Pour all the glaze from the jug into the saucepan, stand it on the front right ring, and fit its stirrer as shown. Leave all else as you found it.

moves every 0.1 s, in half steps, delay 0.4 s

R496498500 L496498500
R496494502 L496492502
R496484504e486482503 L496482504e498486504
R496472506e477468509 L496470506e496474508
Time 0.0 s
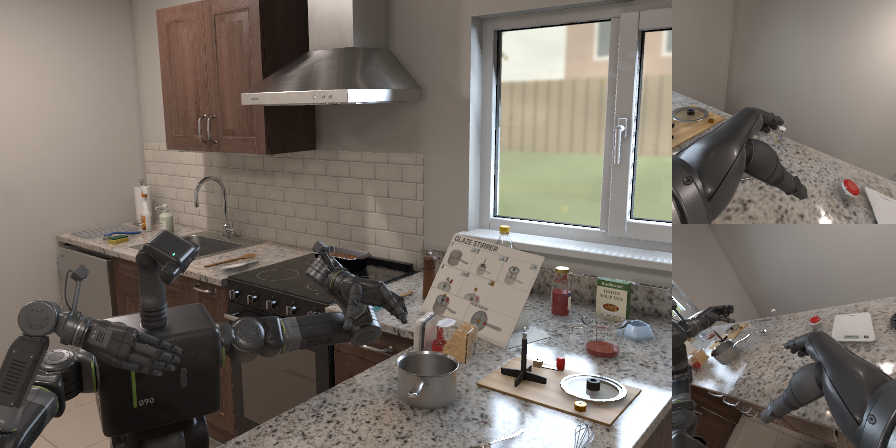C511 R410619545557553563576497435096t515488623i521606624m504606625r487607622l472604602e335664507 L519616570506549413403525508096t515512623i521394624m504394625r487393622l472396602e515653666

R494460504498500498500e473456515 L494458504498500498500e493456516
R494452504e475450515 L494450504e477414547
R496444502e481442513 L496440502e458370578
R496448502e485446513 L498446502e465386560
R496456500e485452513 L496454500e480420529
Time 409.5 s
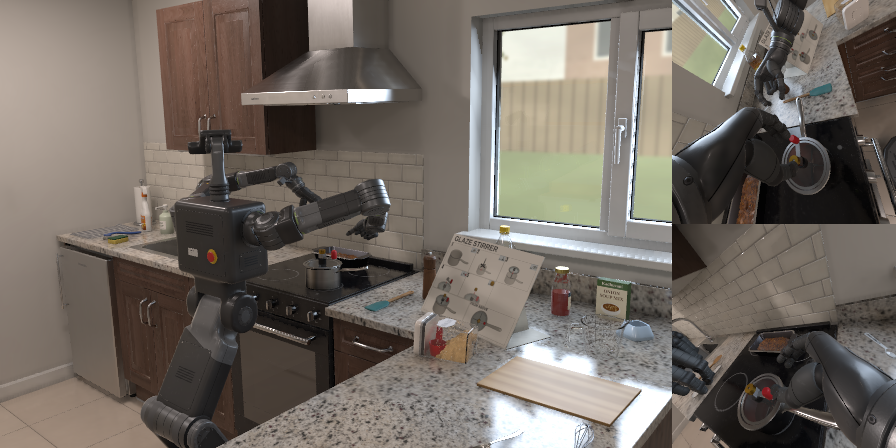C511 R514625842429547553560500580035t514522624i524572626m507572625r490540566l479539560e526574725 L474616854499600500404499530038t515480624i523427626m506427625r490460566l479461560e378582882

hold
hold
hold
hold
hold
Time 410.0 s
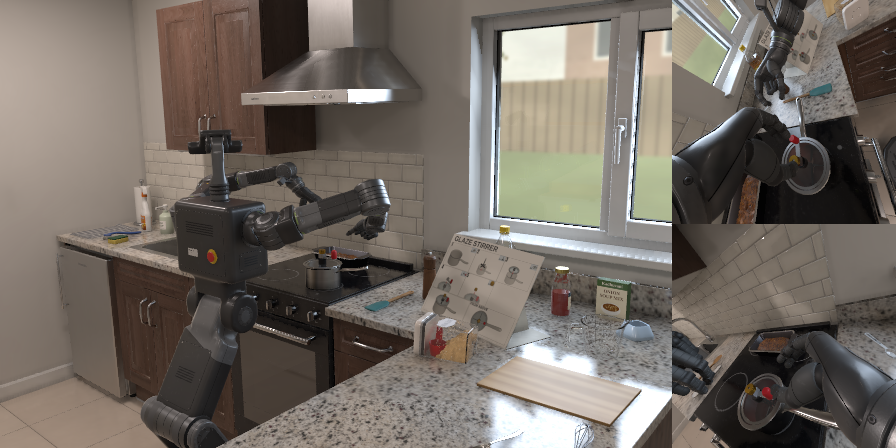C511 R514625842429547553560500580035t514522624i524572626m507572625r490540566l479539560e526574725 L474616853499600501404499530038t515480624i523427626m506427625r490460566l479461560e378582882

hold
hold
hold
hold
hold
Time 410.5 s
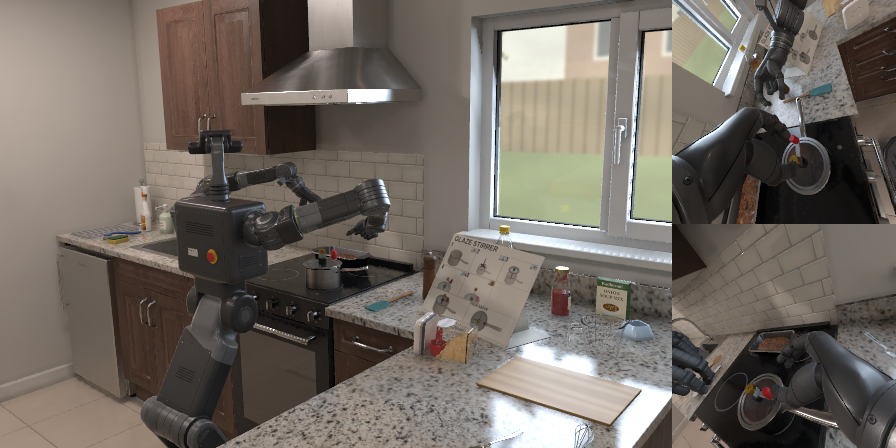C511 R514625842429547553560500580035t514522624i524572626m507572625r490540566l479539560e526574725 L474616853499600501404499530038t515480624i523427626m506427625r490460566l479461560e378582882

hold
hold
hold
hold
hold
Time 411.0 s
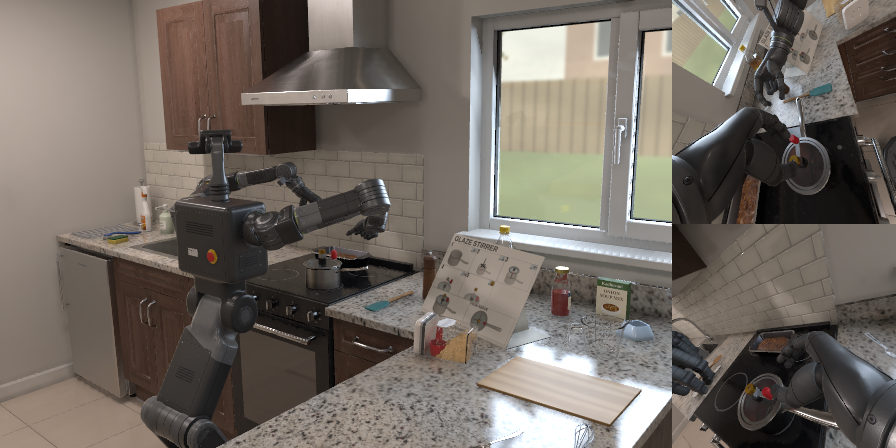C511 R514625842429547553560500580035t514522624i524572626m507572625r490540566l479539560e526574725 L474616853499600501404499530038t515480624i523427626m506427625r490460566l479461560e378582882

hold
hold
hold
hold
hold
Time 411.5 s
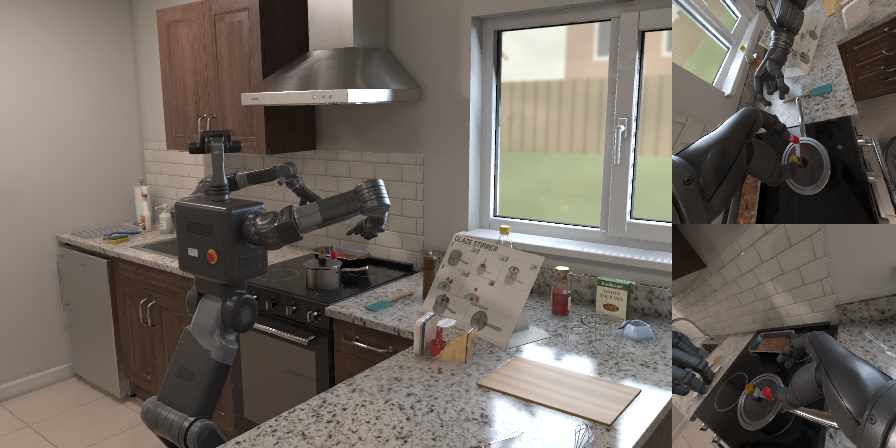C511 R514625842429547553560500580035t514522624i524572626m507572625r490540566l479539560e526574725 L474616853499600501404499530038t515480624i523427626m506427625r490460566l479461560e378582882

hold
hold
hold
hold
hold
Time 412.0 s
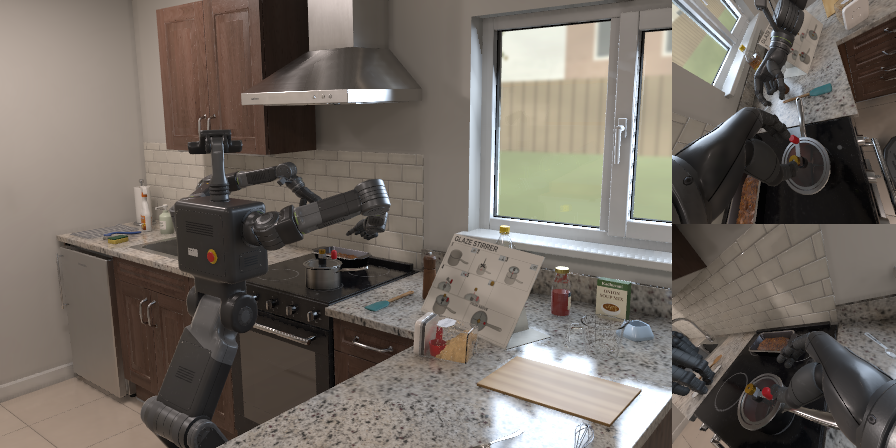C511 R514625842429547553560500580035t514522624i524572626m507572625r490540566l479539560e526574725 L474616853499600501404499530038t515480624i523427626m506427625r490460566l479461560e378582882

hold
hold
hold
hold
hold
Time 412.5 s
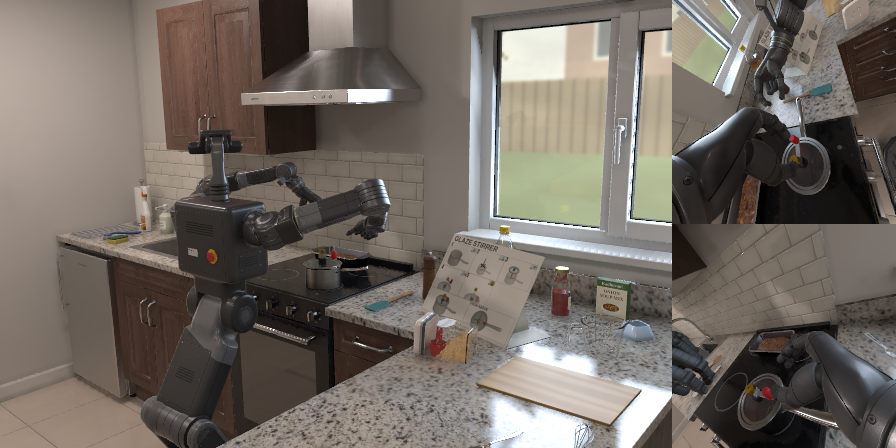C511 R514625842429547553560500580035t514522624i524572626m507572625r490540566l479539560e526574725 L474616853499600501404499530038t515480624i523427626m506427625r490460566l479461560e378582882

hold
hold
hold
hold
hold
